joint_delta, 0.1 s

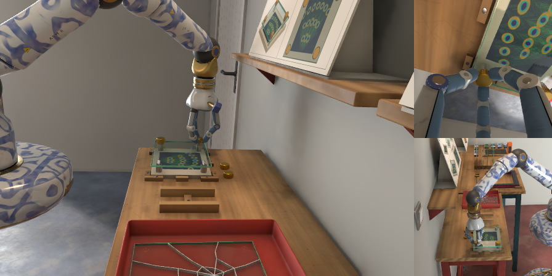R joints -2 46 36 82 -25 60 -130, 547 235 56, -2 5 -100, -99 16 3, 18, tips 0 -16 146, 15 9 146, -15 10 146. Torso joints 499. Base. Camera 462 -717 342, 11 95 -29, 99 -10 6

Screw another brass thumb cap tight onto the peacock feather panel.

R457472430518546469766485t500515492i480490488m518487489 B500500500
